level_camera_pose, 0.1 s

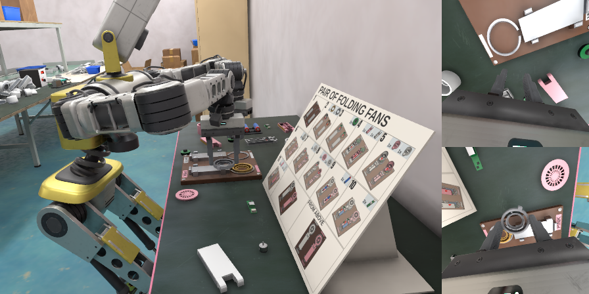R -10 335 851, -1 100 -1, -100 -1 -7, 56. L 31 340 1087, 0 100 0, -87 0 50, 34. Base. Camera 1155, -2 33 94, 100 5 0
R498584463499600499400499493056 L508585522500600500413500550034 B500500500

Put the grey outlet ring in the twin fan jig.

R501584475500600500403500525050 L507585535500600500404500527034
